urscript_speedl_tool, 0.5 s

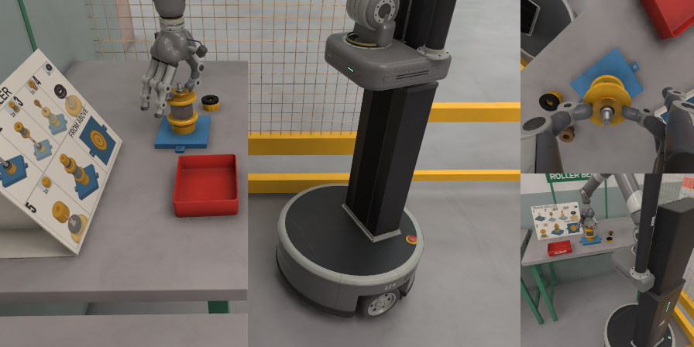R -210 508 1055, 0 100 0, -62 0 -79, 43, tips 0 -34 158, 30 100 174, 0 32 160, -30 94 176. Camera 1490, 1 59 81, 100 -1 0

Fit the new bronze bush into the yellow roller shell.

speedl(in_tool([0.000, 0.000, 0.000, 0.00, 0.00, 0.00]), a=5)
rq_move(166)
set_thumb([0.000, -0.011, 0.004])
set_index([0.000, 0.005, -0.002])
set_middle([0.000, 0.012, 0.006])
set_ring([0.000, 0.004, -0.002])
